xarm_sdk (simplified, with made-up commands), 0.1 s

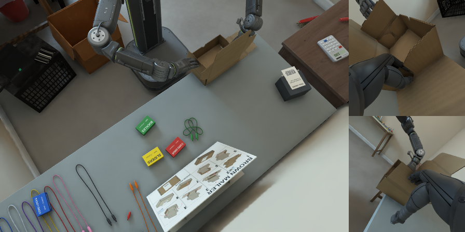R 531 -174 896, 2 31 -95, 4 95 31, 81, tips 13 -15 101, 18 93 102, 3 94 104, -10 94 100, -24 92 83. L 561 123 795, 5 0 -100, -5 100 0, 0, tips 15 -35 103, 17 -46 104, 3 -47 103, -11 -48 101, -24 -46 92. Base. Camera 981 -598 1939, -26 21 -94, 60 80 1
right.set_servo_cartesian([531.4, -173.9, 895.7, 162.2, 0.2, 177.7])
right.set_gripper_position(850)
right.move_thumb(12.9, -14.8, 100.8)
right.move_index(18.2, 93.1, 101.6)
right.move_middle(3.4, 93.6, 103.6)
right.move_ring(-10.4, 94.2, 99.7)
right.move_little(-24.0, 91.9, 82.9)
left.set_servo_cartesian([561.5, 122.6, 794.6, -179.8, 2.9, -177.2])
left.set_gripper_position(0)
left.move_thumb(14.6, -35.4, 102.6)
left.move_index(17.4, -45.5, 104.5)
left.move_middle(3.4, -47.0, 103.2)
left.move_ring(-10.8, -47.6, 101.2)
left.move_little(-23.7, -46.0, 91.9)
base.move(0.0, 0.0, 0.0)

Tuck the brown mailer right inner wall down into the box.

right.set_servo_cartesian([535.4, -153.4, 898.2, 167.2, 0.0, 178.7])
right.move_thumb(12.9, -2.7, 103.9)
right.move_index(17.2, 89.0, 102.6)
right.move_middle(3.4, 89.0, 104.1)
right.move_ring(-10.5, 90.5, 101.6)
right.move_little(-24.0, 88.7, 84.9)
left.set_servo_cartesian([561.9, 123.3, 786.9, -180.0, 2.8, -177.2])
left.move_thumb(15.5, -51.0, 96.4)
left.move_index(17.3, -37.6, 101.3)
left.move_middle(3.5, -46.2, 102.6)
left.move_ring(-10.8, -47.4, 101.1)
left.move_little(-23.7, -45.3, 91.7)
